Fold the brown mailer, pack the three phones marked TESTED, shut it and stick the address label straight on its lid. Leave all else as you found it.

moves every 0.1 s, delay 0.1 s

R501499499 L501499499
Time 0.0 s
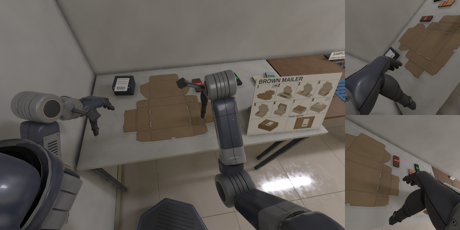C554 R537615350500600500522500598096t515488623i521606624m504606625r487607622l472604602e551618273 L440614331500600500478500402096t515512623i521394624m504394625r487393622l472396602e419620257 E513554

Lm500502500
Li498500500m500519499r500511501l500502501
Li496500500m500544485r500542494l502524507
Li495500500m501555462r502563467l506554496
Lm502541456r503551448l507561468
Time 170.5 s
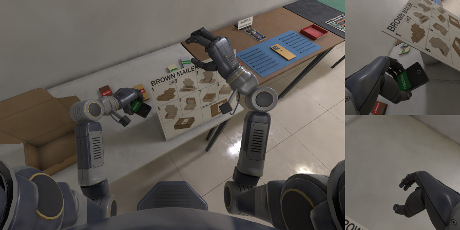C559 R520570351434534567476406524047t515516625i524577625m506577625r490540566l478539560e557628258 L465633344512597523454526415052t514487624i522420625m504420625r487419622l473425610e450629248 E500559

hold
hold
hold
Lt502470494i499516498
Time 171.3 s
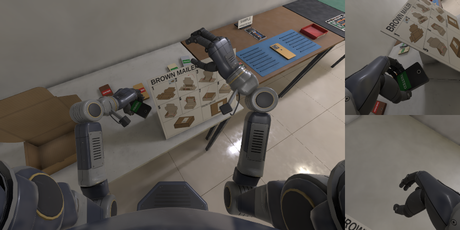C559 R520570351434534567476406524047t515516625i524577625m506577625r490540566l478539560e558628255 L465633343512597523454526415052t515487624i521420625m504420625r487419622l473425610e451629245 E500559

hold
L487500492499495500500
L472500485497490500500
L462501482497486500500
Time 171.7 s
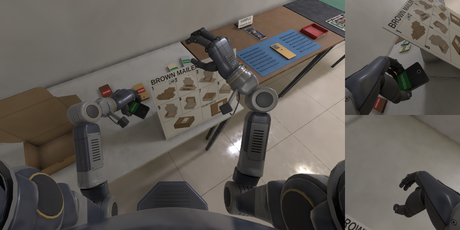C559 R520570351434534567476406524047t515516625i524577625m506577625r490540566l478539560e558628255 L461634341511597522458525413052t515487624i521420625m504420625r487419622l473425610e451629243 E500559

L458501480496484500500
L456502479495484500500
L455502479495483500500
L454502479496483500500t503470493
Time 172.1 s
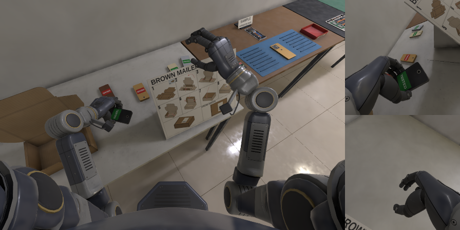C559 R520570351434534567476406524047t515516625i524577625m506577625r490540566l478539560e558628255 L442635333507598518480519404052t515487624i521420625m504420625r487419622l473425610e456628239 E500559

L455502478496483500500
L455501478495483500500
L455501479495484501500
L454501479495484501500
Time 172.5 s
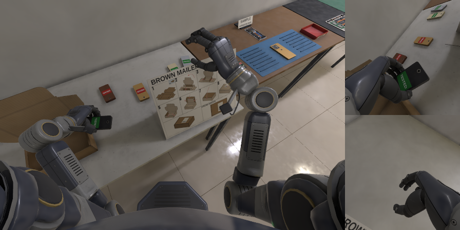C559 R520570351434534567476406524047t515516625i524577625m506577625r490540566l478539560e558628255 L422636323503599513506513401052t516487624i521420625m504420625r487420622l473425610e459628239 E500559

L455502479495483500500
L455502479496483500500
L455501479496483500500
L457501479495484500500t500470493i499517497
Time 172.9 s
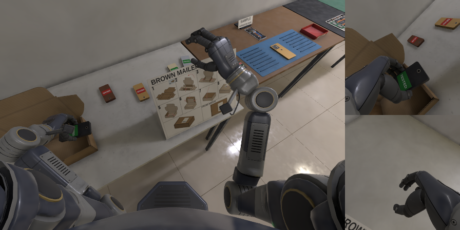C559 R520570351434534567476406524047t515516625i524577625m506577625r490540566l478539560e558628255 L401637314501600507531506405052t517487624i521420625m504420625r487420622l473425610e456629243 E500559

L460501481496485501500
L466501484497488501500
L475500488497491500500
L487499493498495500500
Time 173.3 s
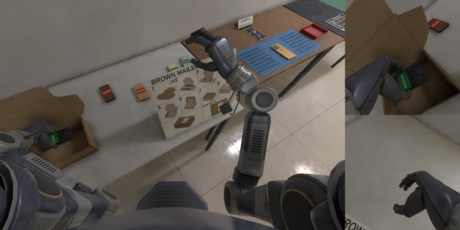C559 R520570351434534567476406524047t515516625i524577625m506577625r490540566l478539560e558628255 L385638306500600501550501413052t516487624i521420625m504420625r487420622l473425610e451629248 E500559

hold
hold
hold
hold
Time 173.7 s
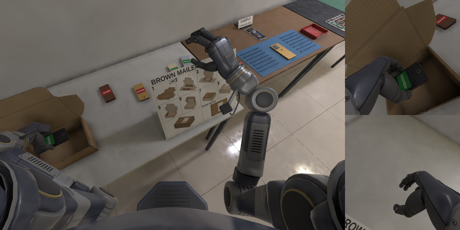C559 R520570351434534567476406524047t515516625i524577625m506577625r490540566l478539560e558628255 L383638305500600500552499415052t516487624i521420625m504420625r487420622l473425610e449629249 E500559

E502500
Lt499470493 E517499
E545497
E578494
E608492
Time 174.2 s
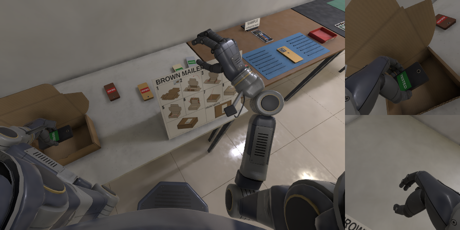C559 R528570349439534571478406526047t515516625i524577625m506577625r490540566l478539560e559628251 L388638313500600500546500411052t515487624i521420625m504420625r487420622l473425610e450629253 E504559

E628490
E634490
E626491
E605492
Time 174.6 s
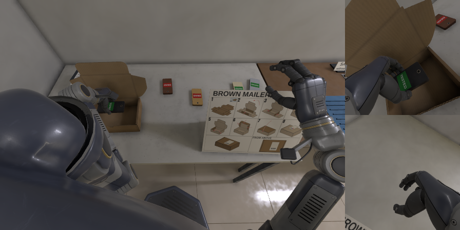C556 R581571323481534592493406533047t515516625i524577625m506577625r490540566l478539560e560629222 L442638360500600500497500400052t515487624i521420625m504420625r487420622l473425610e466629276 E533557

E572495
hold
hold
hold
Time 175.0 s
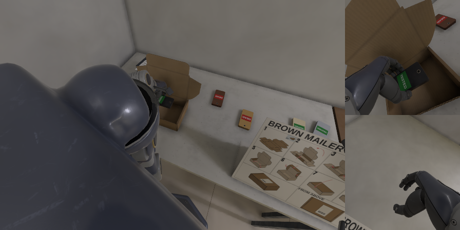C555 R609571288516534593506406534047t515516625i524577625m506577625r490540566l478539560e552629202 L492639373500600500461500408052t515487624i521420625m504420625r487420622l473425610e484630287 E554555

hold
hold
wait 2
L499512499
L499525499
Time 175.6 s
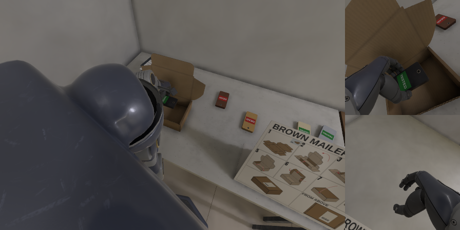C555 R609571286518534592507406533047t515516625i524577625m506577625r490540566l478539560e552629201 L494639374500600500459500409052t515487624i521420625m504420625r487420622l473425610e485630288 E556555

L499533498
L499536498
L500534499
L500530499
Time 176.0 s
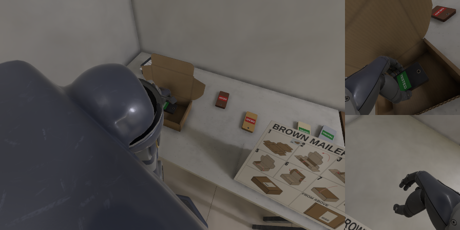C555 R609571286518534592507406533047t515516625i524577625m506577625r490540566l478539560e552629201 L494653374500600499459499409052t515487624i521420625m504420625r487420622l473425610e485630280 E556555

L499523499
L499516499
L500508499
hold
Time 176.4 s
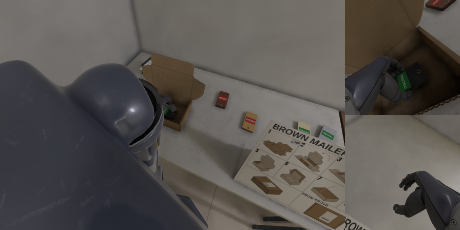C555 R610571286518534592507406533047t515516625i524577625m506577625r490540566l478539560e552629201 L494664374500600499459499409052t515487624i521420625m504420625r487420622l473425610e485630276 E556555

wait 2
Lt500477496i500513498m500507499r500503500
Lt500492500i500504500m500502500r500501500
Lt500501500i500499500m500499500r500499500l500499500
Lt500502500i500498500m500498500r500498500l500497500
Lt500502500i500497500m500497500r500496500l500496500
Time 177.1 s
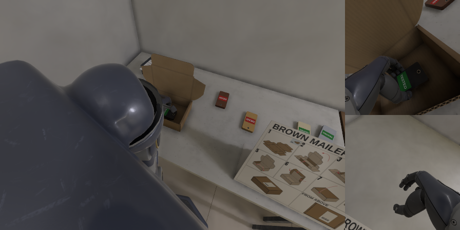C555 R610571286518534592507406533047t515516625i524577625m506577625r490540566l478539560e552629201 L494664374500600500459500409055t515489624i521419625m504419625r487419622l473424610e485630276 E556555

Lt500503500i500496500m500496500r500495500l500495500
Lt500511500i500489500m500489500r500489500l500488499
Ll500487498
Lt500507500
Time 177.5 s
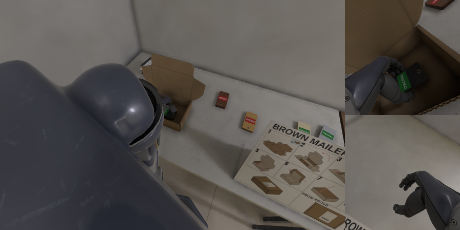C555 R610571286518534592507406533047t515516625i524577625m506577625r490540566l478539560e552629201 L494664373500600500459500409065t515494624i521413625m504413625r487412622l473417610e485630276 E556555

hold
hold
Lt500499500
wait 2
L499497499
L499484499
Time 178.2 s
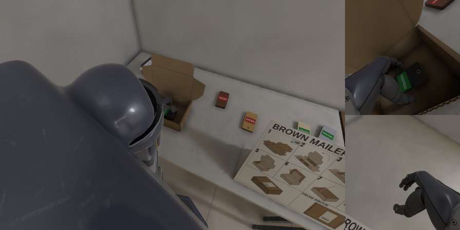C555 R610571286518534592507406533047t515516625i524577625m506577625r490540566l478539560e552629201 L494664374500600500459500409078t515500624i521407625m504407625r487406622l473408608e485630276 E556555

L500469500
L501458499
L504453496500501500500
L515458489500507500500
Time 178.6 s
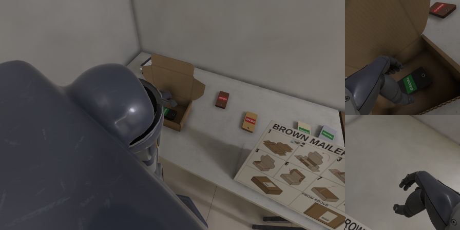C555 R610571286518534592507406533047t515516625i524577625m506577625r490540566l478539560e552629201 L495653373500600500459500409078t515500624i521407625m504407625r487406622l473408608e485630280 E556555

L528468482500514500500
L537482476500517500500
L541493473500517500500
L542499472500517500500
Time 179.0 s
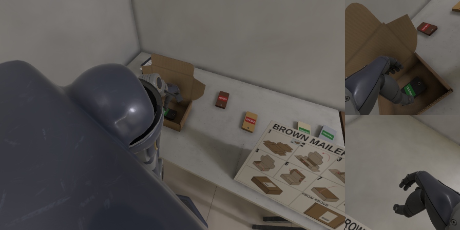C555 R610571286518534592507406533047t515516625i524577625m506577625r490540566l478539560e552629201 L506639367499600500444500417078t515500624i521407625m504407625r487406622l473408608e485630283 E556555

L543500472499518499500
L543500472499518499500
L543500472500517500500
L544499474500517500500
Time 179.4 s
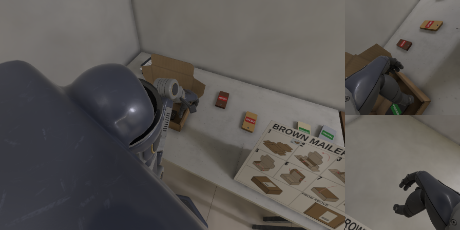C555 R609571286518534592507406533047t515516625i524577625m506577625r490540566l478539560e552629201 L525638355500600500424500435078t515500624i521407625m504407625r487406622l473408608e484630280 E556555

L545499479500517499500
L546500492500517499500
L547500506500518499500e510498541
L544500519500518499500e513494551
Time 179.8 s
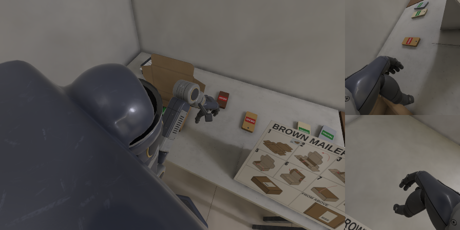C555 R609571286518534592507406533047t515516625i524577625m506577625r490540566l478539560e552629201 L545639347499600500410500457078t515500624i521407625m504407625r487406622l473408608e485630286 E556555

L540500529500517500500e517489552
L539500532500517499500
L539499532500517499500
L538499533500517499500
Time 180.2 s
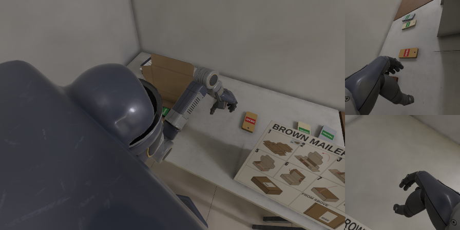C555 R609572286518534592507406533047t515516625i524577625m506577625r490540566l478539560e551629201 L564639357499600500401499483078t515500624i521407625m504407625r487406622l473408608e492625308 E556555

L538499533500517499500
L537499532500516499500
L535499530501515498500
L529499525501513498500
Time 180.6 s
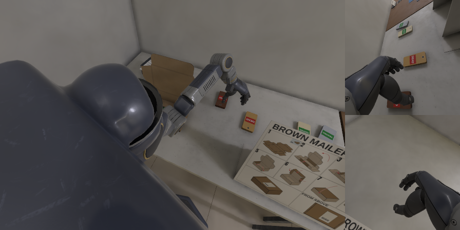C555 R609572286518534592507406533047t515516625i524577625m506577625r490540566l478539560e551629201 L581639371498600499400499509078t515500624i521407625m504407625r487406622l473408608e504612327 E556555

L522499518501510499500
L511499509
L503499502500501499500
L499499500
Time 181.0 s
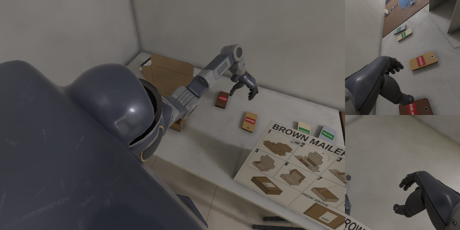C555 R609572286518534592507406533047t515516625i524577625m506577625r490540566l478539560e551629200 L591639379499600500403499524078t515500624i521407625m504407625r487406622l473408608e513600335 E556555

hold
B501500499
B505501492
B514502480
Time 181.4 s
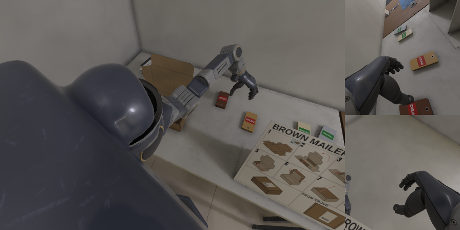C555 R609571286518534592507406533047t515516625i524577625m506577625r490540566l478539560e551629201 L591639380500600500403500524078t515500624i521407625m504407625r487406622l473408608e514600335 E556555

B524503465
B534504452
L503501500 B541505441
B546505434
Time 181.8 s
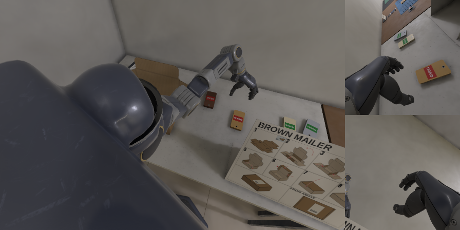C555 R610571286518534592506406533047t515516625i524577625m506577625r490540566l478539560e553629201 L592639380500600500403500524078t515500624i521407625m504407625r487406622l473408608e515600336 E556555

B548505430
B549504429
B547504431
B543504436
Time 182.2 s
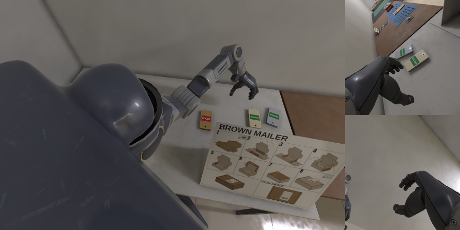C555 R609572286518534592507406534047t515516625i524577625m506577625r490540566l478539560e551629200 L591639380500600500403500524078t515500624i521407625m504407625r487406622l473408608e514600335 E556555

B538504445
B530504456
B521503469
B511501484
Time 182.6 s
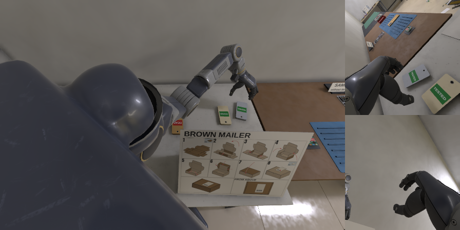C555 R609572286518534592507406534047t515516625i524577625m506577625r490540566l478539560e550629200 L590640379500600500403500524078t515500624i521407625m504407625r487406622l473408608e512600335 E556555

hold
hold
hold
hold
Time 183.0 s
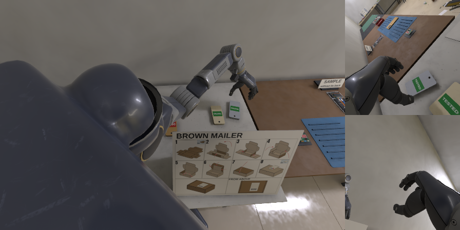C555 R609571286518534592507406533047t515516625i524577625m506577625r490540566l478539560e551629200 L590639380500600500403500524078t515500624i521407625m504407625r487406622l473408608e513600335 E556555

hold
hold
hold
hold
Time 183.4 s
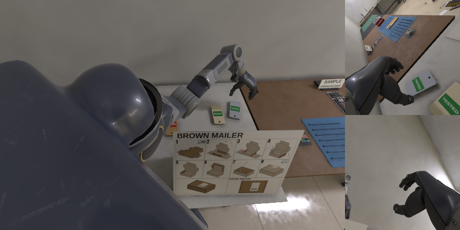C555 R609572286518534592507406534047t515516625i524577625m506577625r490540566l478539560e551629200 L591640380500600500403500524078t515500624i521407625m504407625r487406622l473408608e513600335 E556555

hold
hold
L501511498
L502524497
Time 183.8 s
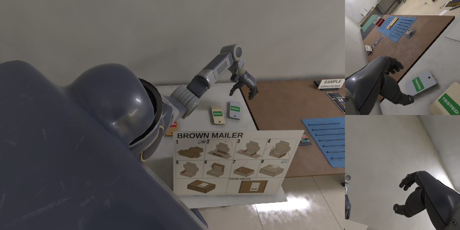C555 R609571286518534592507406533047t515516625i524577625m506577625r490540566l478539560e551629201 L591639380500600500403500524078t515500624i521407625m504407625r487406622l473408608e513600335 E556555

L502533496500501500500
L502536496
L501535496
L500531497
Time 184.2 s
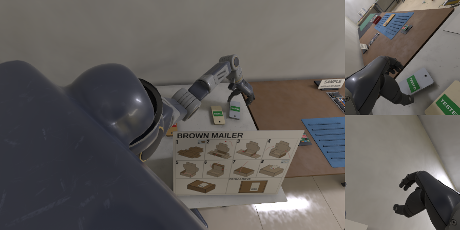C555 R609572286518534592507406533047t515516625i524577625m506577625r490540566l478539560e551629201 L592653379500600499403500525078t515500624i521407625m504407625r487406622l473408608e515601333 E556555

L499524499
L499517499
L500509499
hold
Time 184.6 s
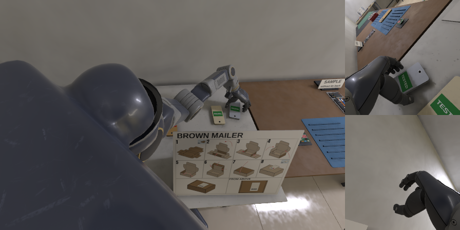C555 R609571286518534592507406533047t515516625i524577625m506577625r490540566l478539560e551629200 L592664378500600499403500525078t515500624i521407625m504407625r487406622l473408608e516601333 E556555

hold
hold
Lt500492500i500509500m500508500r500507500l500513502
Lt500488500i500512500m500512500r500511500l500517502
Lt500489500i500512500m500512500r500511500
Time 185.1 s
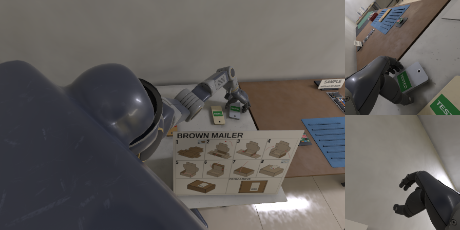C555 R609572286518534592507406533047t515516625i524577625m506577625r490540566l478539560e551629201 L592665378500600500403500525075t515498624i521409625m504408625r487408622l473411608e517601333 E556555

Lt500489500i500512500m500512500r500511500l500510500
Lt500490500m500512500r500512500l500510500
Lt500495500i500501500m500500499r500505500l500497500
Lt501482498i500505499m500500499
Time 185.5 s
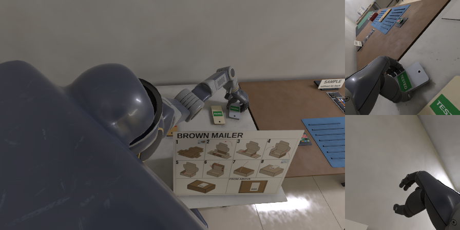C555 R609572286518534592507406533047t515516625i524577625m506577625r490540566l478539560e551629201 L592665378500600500403500525054t515490625i521421626m504421626r487422622l473429610e517601333 E556555

Lt501470494i500510498m500502498r501502499
Lt501470494i500513498m500506499r501504499
Lt500469493i500518497m500510498l500501499
Lt500471494m500511498r501505499l500503499
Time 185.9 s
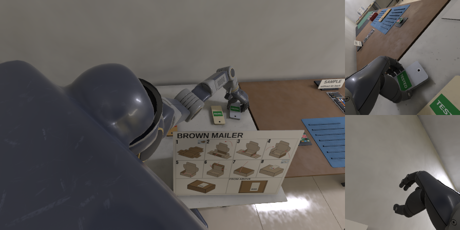C555 R609572286518534592507406533047t515516625i524577625m506577625r490540566l478539560e551629201 L592665378500600500403500525052t517487624i521420625m504420625r487420622l473424609e517601333 E556555

hold
Ll500501500
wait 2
Lt499470493r500504499
L499492499
L499482499
L499471499
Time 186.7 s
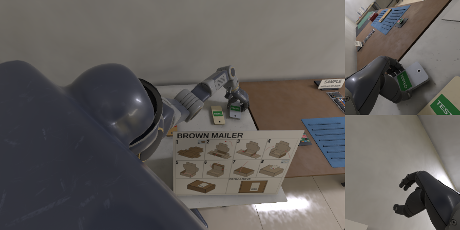C555 R609572286518534592507406533047t515516625i524577625m506577625r490540566l478539560e551629200 L592663378500600500403500525052t516487624i521420625m504420625r487420622l473425609e516601332 E556555

L499464499
L500462499
L500464499
L499468499500501500500
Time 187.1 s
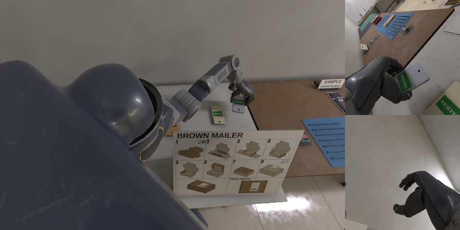C555 R609571286518534592507406533047t515516625i524577625m506577625r490540566l478539560e551629201 L592649378500600500403500525052t516487624i521420625m504420625r487420622l473425609e514602333 E556555

L499474499
L500483498500500500500
L500492498
hold
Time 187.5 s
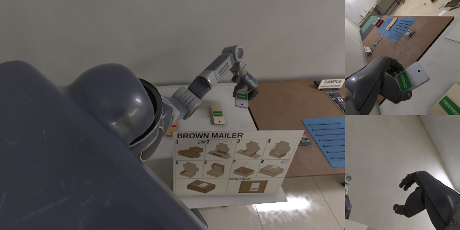C555 R609572286518534592507406533047t515516625i524577625m506577625r490540566l478539560e551629200 L592639378500600500403500525052t516487624i521420625m504420625r487420622l473425609e514600334 E556555

hold
B499500501
B495499508
B486498520
B476496535
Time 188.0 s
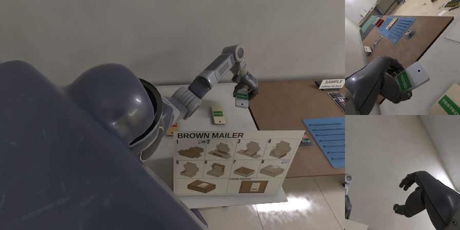C555 R609572286518534592507406534047t515516625i524577625m506577625r490540566l478539560e551629200 L592640378500600500403500525052t516487624i521420625m504420625r487420622l473425609e514600334 E556555

B468493548
B461491558
B455490565
L500499498t499470493m501510498 B453490570
